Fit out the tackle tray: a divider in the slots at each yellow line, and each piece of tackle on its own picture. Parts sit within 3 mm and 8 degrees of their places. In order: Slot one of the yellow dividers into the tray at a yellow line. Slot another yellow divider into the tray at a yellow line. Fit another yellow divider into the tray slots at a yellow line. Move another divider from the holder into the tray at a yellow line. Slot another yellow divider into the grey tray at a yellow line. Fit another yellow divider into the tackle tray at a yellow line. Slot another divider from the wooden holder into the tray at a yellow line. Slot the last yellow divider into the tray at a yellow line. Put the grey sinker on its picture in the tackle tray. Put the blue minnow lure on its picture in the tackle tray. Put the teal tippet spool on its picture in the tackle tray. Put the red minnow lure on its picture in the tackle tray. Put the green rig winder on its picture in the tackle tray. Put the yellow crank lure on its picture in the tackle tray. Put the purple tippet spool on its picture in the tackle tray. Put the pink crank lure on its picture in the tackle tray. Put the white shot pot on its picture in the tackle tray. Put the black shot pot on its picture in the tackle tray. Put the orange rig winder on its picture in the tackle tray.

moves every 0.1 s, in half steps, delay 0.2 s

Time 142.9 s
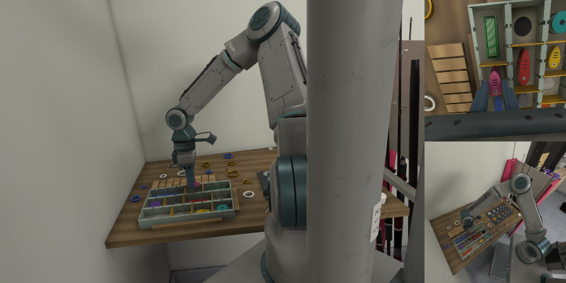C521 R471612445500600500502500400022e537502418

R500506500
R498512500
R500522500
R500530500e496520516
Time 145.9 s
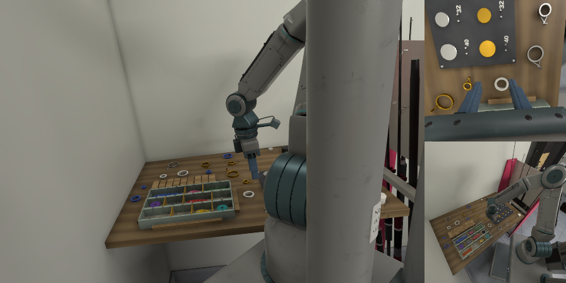C521 R529606439510599501503500400046e567487389

R626500467500472494500
R625500463501468494500
R621500460501466494500
R620502456502466492500
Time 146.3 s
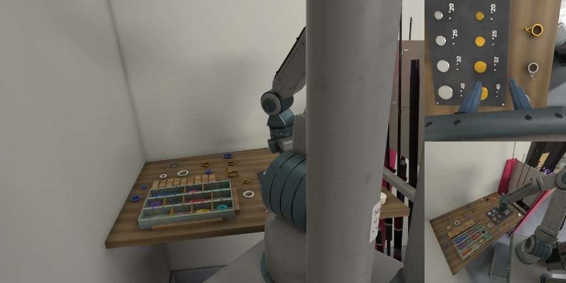C521 R555606433515599503519500402046e576484374

R621508454502466492500
R619514451502464492500
R616518448503464495500
R603518451503466495500
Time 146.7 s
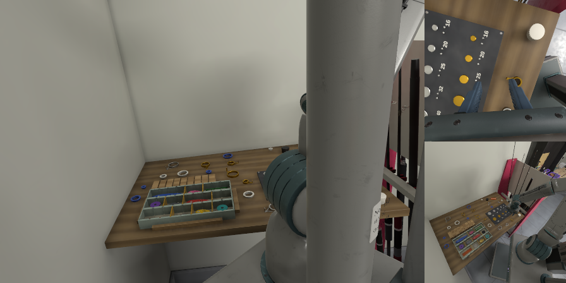C521 R581607424517598509543500410046e583484359

R587518458503470495500
R563516472501478496500
R539512483501486496500
R516504494
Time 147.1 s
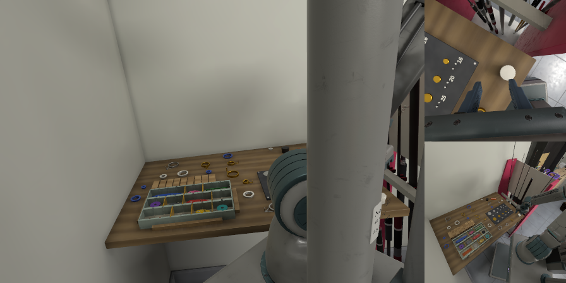C521 R601611414518597515563501422046e590488347

R505500497
hold
hold
R500512502
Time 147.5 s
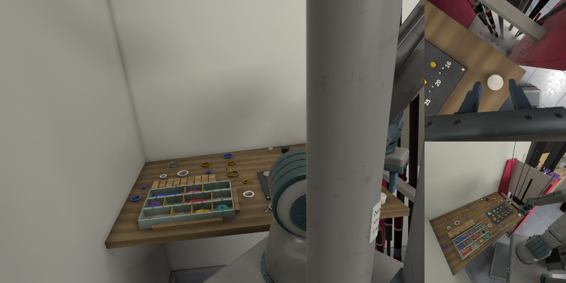C521 R604612413518597516566500425046e590488346

R498526501500500500497
R500536502
R500538500500500500497
R500530500
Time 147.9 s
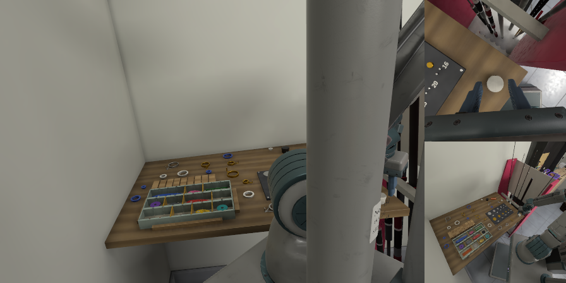C521 R604616413518597516566500425043e593491349

R500518500e522520501
R498508501
R500502500
hold
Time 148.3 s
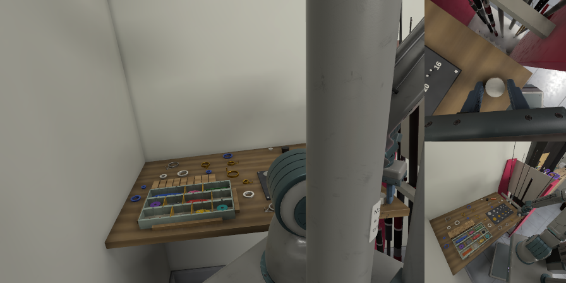C521 R604621413518597516566500425041e598494350

R500500500500500500497
R500500500500500500496
hold
R500500500500500500497
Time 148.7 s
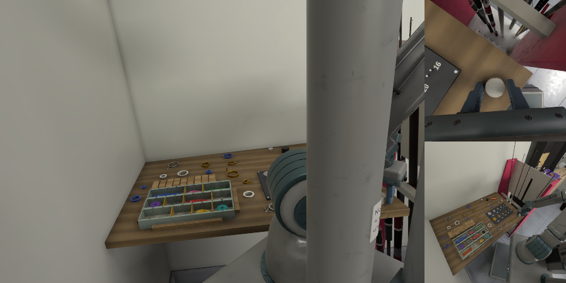C521 R604621413518597516566500425037e598495350

hold
R500500500500500500497
hold
R500500500500500500497
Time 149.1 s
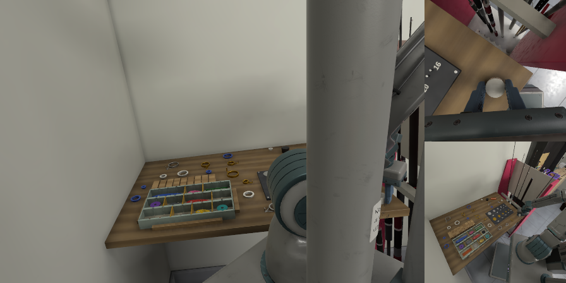C521 R604621413518597516566500425032e598495350

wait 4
R500488500
R500474500
R498460500
R498452501
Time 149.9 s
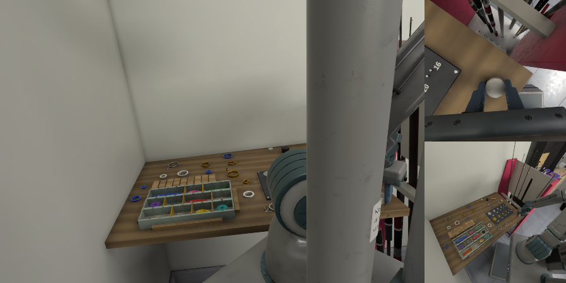C521 R604619413518597516566500425031e596493349

R487450509
R470452519
R443462539
R416474555
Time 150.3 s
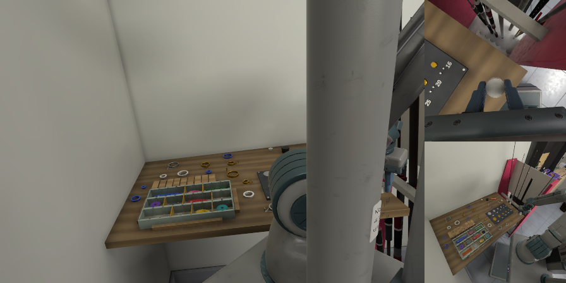C521 R603610415518597516566500425031e589487346

R400488564
R392496562
R387500556
R384500552
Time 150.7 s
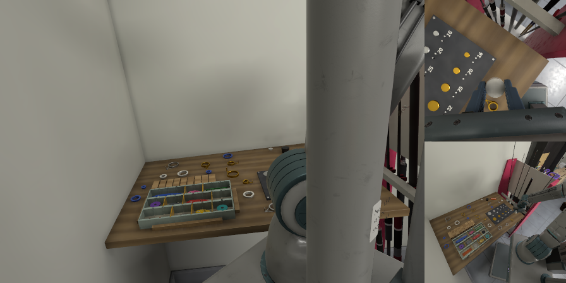C521 R585605426519597516566500425031e583484358

R380500542
R378500536
R376500527
R374500518
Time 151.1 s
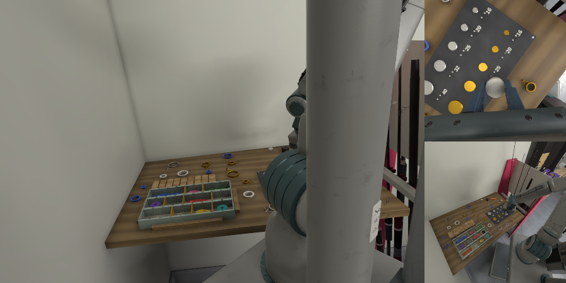C521 R563605435519597516566500425031e579484370

R372500509500494502500
R371498503500488502500
R373498495500478500500
R373500487500470500500
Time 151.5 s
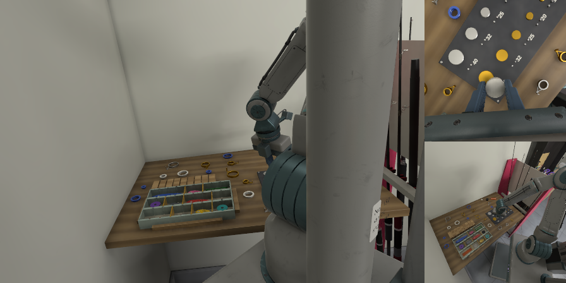C521 R533605439518597516568500426031e568486388

R373500479500464500500
R375500473500462502500
R379504466500460502500
R381508458500458500500
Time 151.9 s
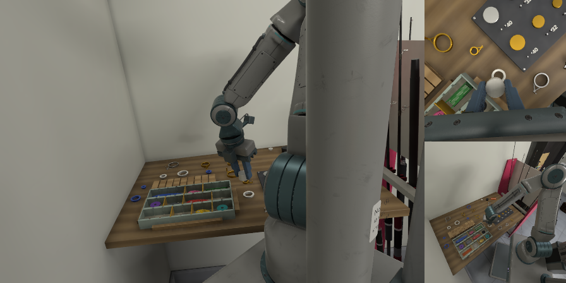C521 R507605435515597520582499443031e556489399

R383514450500454500500
R386518445500452502500
R400520446500454502500
R415520452500456500500
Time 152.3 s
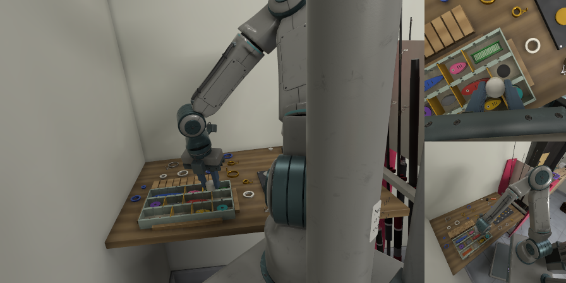C521 R485607427509597523595499468031e546492406

R440516467500466500500
R464510479500478502500
R484504490500490502500
R495502497
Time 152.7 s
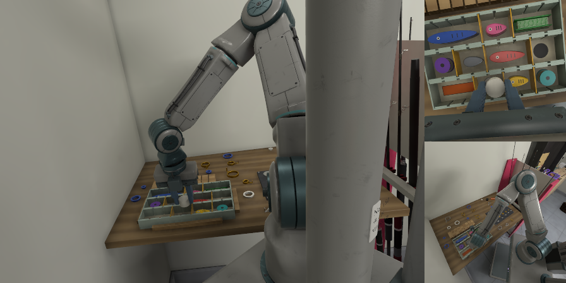C521 R466611417501597524600499499031e532497413

hold
hold
R502504500
R502512499
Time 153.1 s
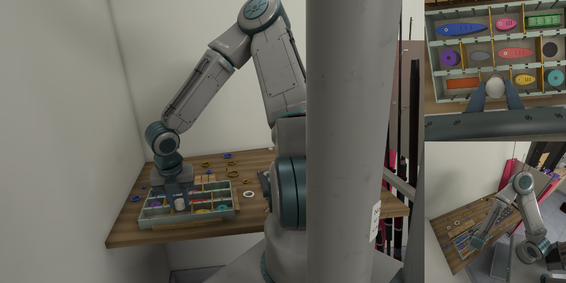C521 R465611416499597524600500502031e532498414

R502524499
R502530500
R500532500
R500528500
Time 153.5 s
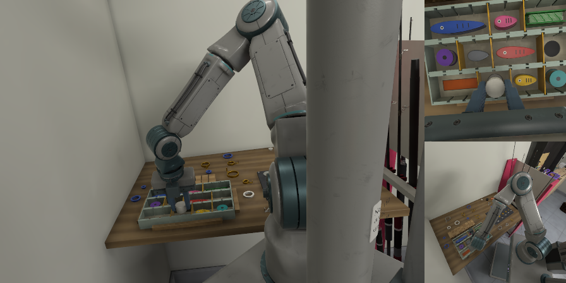C521 R465615416499597524600500502031e531499415

R500518500
R500508500500500500503
R500502500
hold
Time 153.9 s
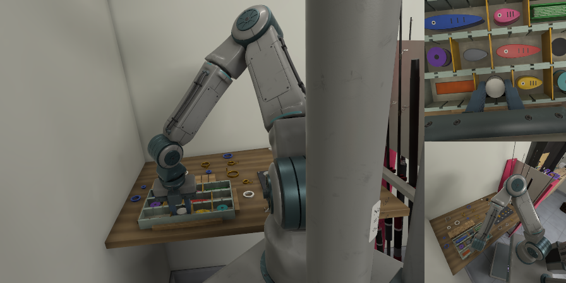C521 R465620416499597524600500502031e528503418

hold
R500500500
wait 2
R500488500
R500476500
R500462500
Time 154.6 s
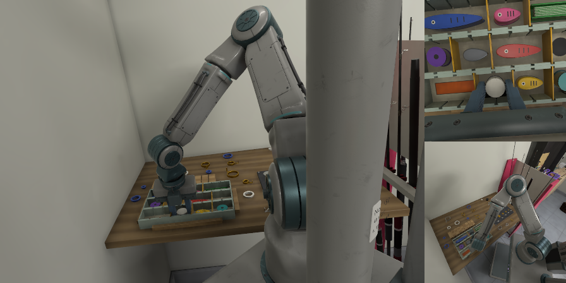C521 R465620416500597524600500502034e528503418

R501456502e518466469
R513452514e531466468
R528456528498500500500
R553468550496500499500
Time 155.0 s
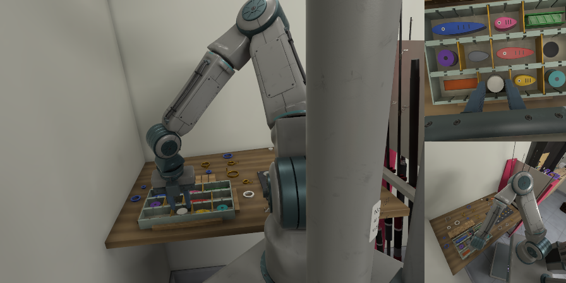C521 R466610417499597524600500502034e533496412

R573478572494500500512
R586488583494500500500
R591496589494500500500
R591500589494500499500
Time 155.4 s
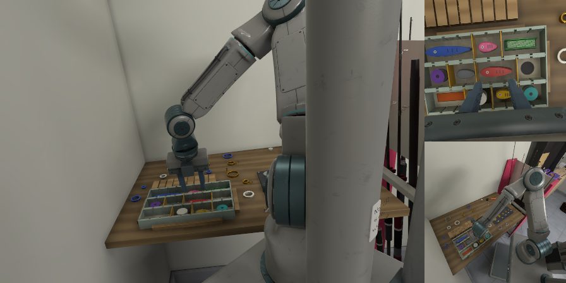C521 R480605431499598521600500502046e550495409

R591500591494500499500
R591502589494500500500
R593502589494500500500
R593502589494500499500e561544503
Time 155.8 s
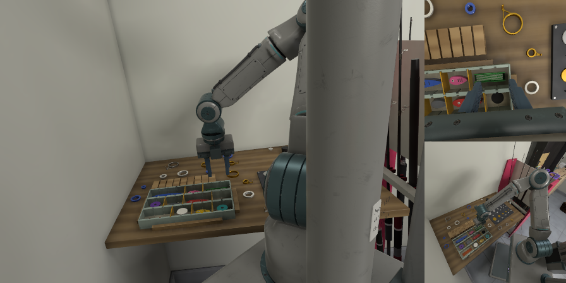C521 R499605450499599516600500502046e567501408

R591500589494500499500e552546507
R589500588494500499500e545546509
R591500589494500499500
R591502589494500499500
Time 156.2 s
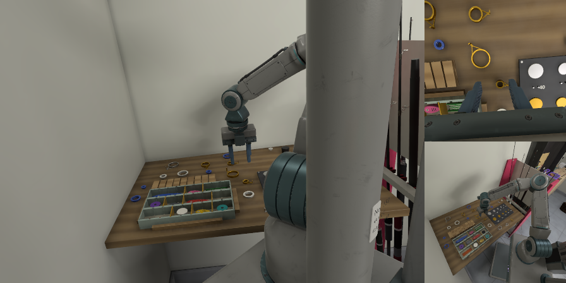C521 R518605469500599511600500502046e579511409

R591502589494500499500
R589504588494500500500
R589508588494500500500
R591514589496500499500
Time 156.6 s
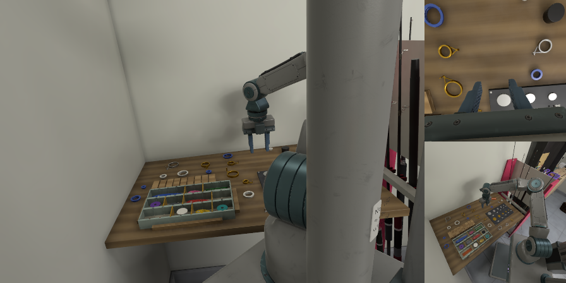C521 R535605485500600507600500502046e583519412

R587518588496500499500
R579522579496500499500
R567522568496500499500
R548516549
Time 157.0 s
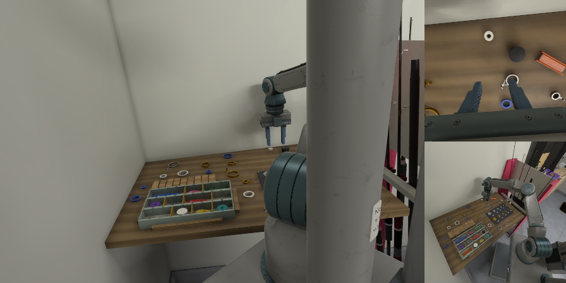C521 R556609506499600502600501502046e582535422

R530510530499500498500
R513504514
hold
hold
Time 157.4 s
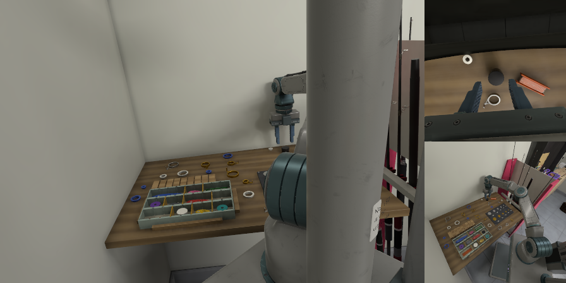C521 R563612513500600500600500502046e577542427

hold
R500500502
R500502502
R500512500
R500522498500500500497
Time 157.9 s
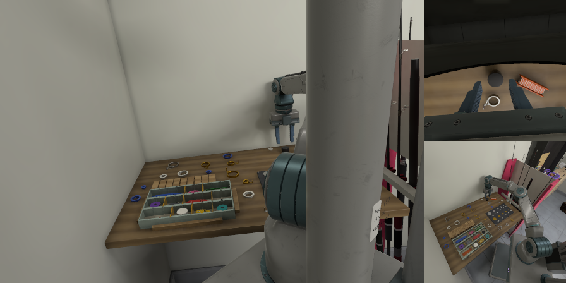C521 R563612513500600500600500502046e577542427

R500534498
R500540500500500500497
R500532500
R500520500
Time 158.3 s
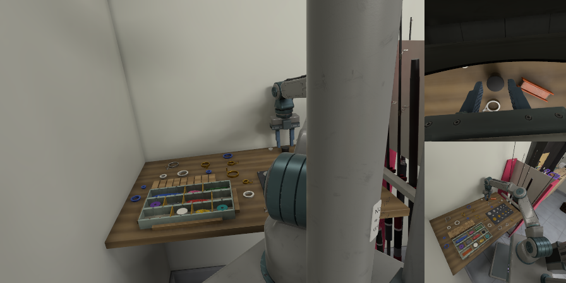C521 R563617513500600500600500502041e577544427

hold
hold
R500500500500500500497
R500500500500500500496
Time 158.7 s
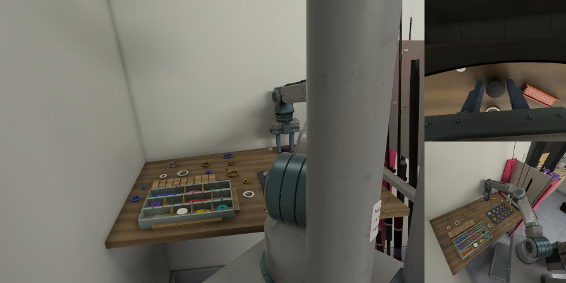C521 R563621513500600500600500502040e578547428

R500500500500500500497
hold
R500500500500500500497
hold
